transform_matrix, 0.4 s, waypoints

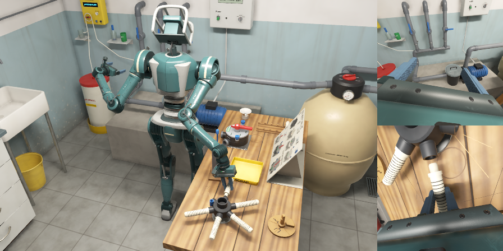R -405 -463 837, -20 -29 -94, -3 96 -29, 24. L 213 536 1143, 97 -11 -20, -16 -94 -28, 110. Base. Camera -1619 -761 2058, 77 32 -55, 36 -93 -4
right matrix: -0.979 -0.027 -0.200 -0.405 0.033 0.956 -0.292 -0.463 0.199 -0.293 -0.935 0.837; gripper: 0.024
left matrix: 0.157 -0.164 0.974 0.213 -0.310 -0.945 -0.109 0.536 0.938 -0.284 -0.199 1.143; gripper: 0.110
base: 0.000 0.000 0.000

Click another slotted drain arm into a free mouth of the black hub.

right matrix: -0.980 -0.028 -0.199 -0.410 0.032 0.956 -0.291 -0.465 0.199 -0.292 -0.936 0.838; gripper: 0.000
